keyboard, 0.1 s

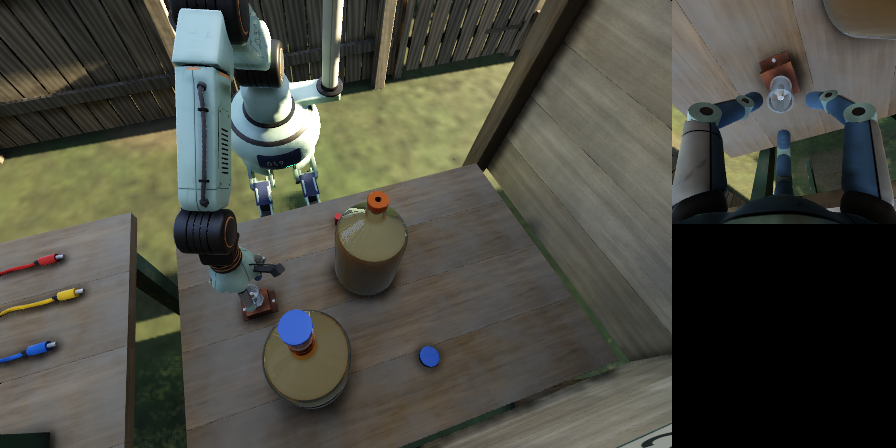R -198 679 247, 1 100 -1, -56 0 -83, 55, tips 0 -35 146, 31 18 146, -31 17 146. Base. Camera 1497, 0 85 52, 100 0 0

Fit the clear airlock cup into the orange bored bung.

> d1 f10 w2
